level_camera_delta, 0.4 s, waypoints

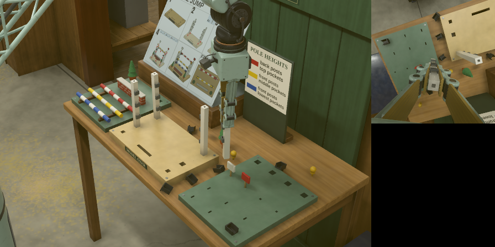R 121 910 1365, 1 100 0, -21 0 98, 17. Camera 1938, 0 56 83, 100 1 0

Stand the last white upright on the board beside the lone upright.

R431514526501565501483
